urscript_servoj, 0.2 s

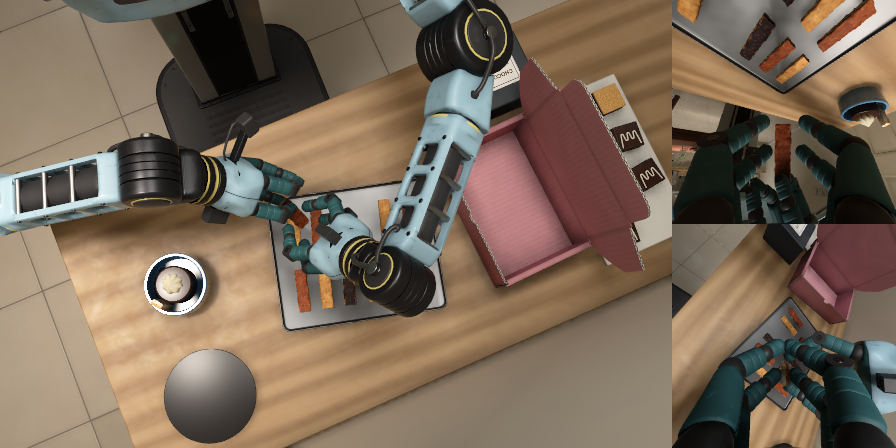R joints 51 38 -57 127 -113 73 -142, 401 17 191, 18 61 -77, 74 43 52, 0, tips 19 -6 130, 19 7 130, -19 12 132, -19 -10 132. L joints 70 16 -68 64 -76 105 -9, 450 28 148, -55 -32 -77, 51 -86 -1, 29, tips 19 23 131, 19 -23 131, -19 -21 130, -19 21 130. Torso joints 750. Base. Camera 572 14 1060, -12 6 -99, 36 93 1
servoj([0.8931, 0.6620, -0.9873, 2.2103, -1.9685, 1.2722, -2.4775]) # right
rq_move(255) # right
set_thumb([0.019, -0.006, 0.130]) # right
set_index([0.019, 0.007, 0.130]) # right
set_middle([-0.019, 0.012, 0.132]) # right
set_ring([-0.019, -0.010, 0.132]) # right
servoj([1.2145, 0.2772, -1.1795, 1.1148, -1.3321, 1.8280, -0.1641]) # left
rq_move(189) # left
set_thumb([0.019, 0.023, 0.131]) # left
set_index([0.019, -0.023, 0.131]) # left
set_middle([-0.019, -0.021, 0.130]) # left
set_ring([-0.019, 0.021, 0.130]) # left
set_torso([0.750])
set_base([0.000, 0.000, 0.0000])

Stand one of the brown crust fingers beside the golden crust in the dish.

servoj([0.9111, 0.6816, -0.9598, 2.2476, -1.9378, 1.2988, -2.4473]) # right
set_thumb([0.019, -0.004, 0.130]) # right
set_index([0.019, 0.004, 0.129]) # right
set_middle([-0.019, 0.005, 0.129]) # right
set_ring([-0.019, -0.002, 0.129]) # right
servoj([1.2359, 0.2643, -1.1813, 1.0441, -1.3435, 1.8433, -0.2301]) # left
rq_move(186) # left
set_index([0.019, -0.024, 0.131]) # left
set_middle([-0.019, -0.023, 0.131]) # left
set_ring([-0.019, 0.022, 0.130]) # left
set_base([0.000, 0.000, 0.0001])
